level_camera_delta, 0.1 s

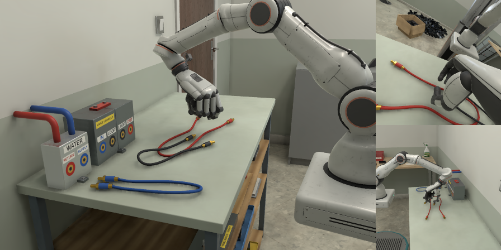R 54 382 1191, 4 99 11, 82 3 -57, 9, tips 24 45 155, 25 89 157, 9 62 105, -14 57 94, -31 55 84. Base. Camera 442, -1 32 95, 100 2 0

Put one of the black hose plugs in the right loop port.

R465506463506499494499t500499500i500499500m500500500r500500500l500501499 B500500500
